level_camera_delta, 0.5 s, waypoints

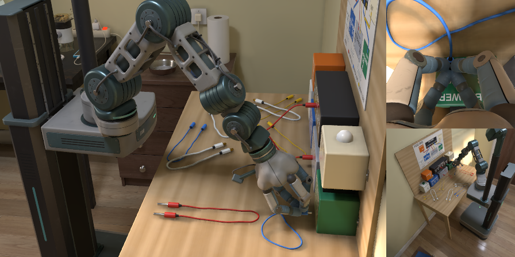R 225 720 944, 53 84 -14, 75 -39 54, 4, tips 0 -15 154, 13 0 154, 0 9 152, -9 0 151. Base. Camera 1551, -2 47 88, 100 5 0

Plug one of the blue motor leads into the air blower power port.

R500500500500500500496t500507497i486500492m500491495r508500495 B500500500
